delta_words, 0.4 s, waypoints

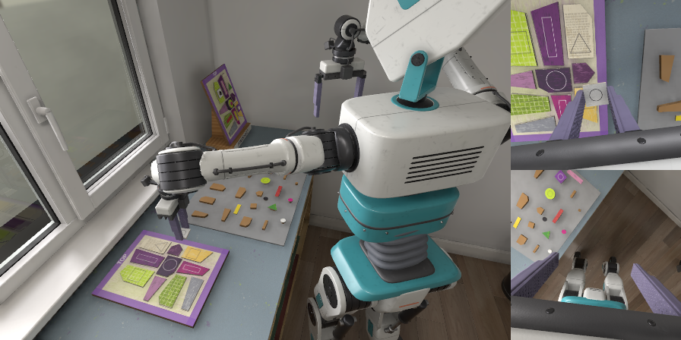R 259 439 935, 0 100 0, 98 0 20, 128. L -272 738 680, 1 100 1, 21 -1 98, 39. Base. Camera 1590, -2 59 81, 100 4 0

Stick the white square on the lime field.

R right 0 L left 91 down 28 near 78 cw 3 close 4 B500500500
